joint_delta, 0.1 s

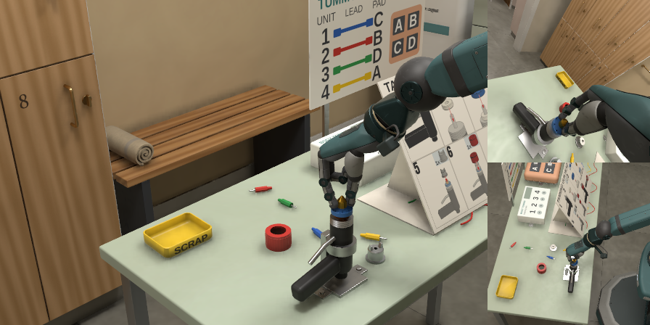R joints -20 -6 125 23 0, 473 164 161, 0 0 -100, 94 34 0, 0, tips 5 38 125, 25 56 126, 6 44 70. Torso joints 488. Camera -244 815 704, 75 -49 -44, -57 -82 -5

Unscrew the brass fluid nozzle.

R500501500499500500t496499499i503502499m500500500
